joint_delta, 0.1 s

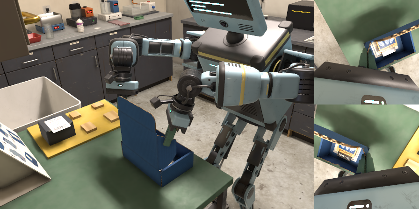R joints 130 30 -88 83 93 -80 18, 625 -126 1038, 28 20 -94, 59 -81 0, 2. L joints 140 29 -103 83 103 -70 16, 626 123 1039, 28 -21 -94, -59 -80 0, 2. Torso joints 389. Base. Camera 1094 653 1562, -56 -68 -48, -75 66 -5

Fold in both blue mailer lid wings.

R521489475548445498718498 L542481451545464519721498 T499 B500500500
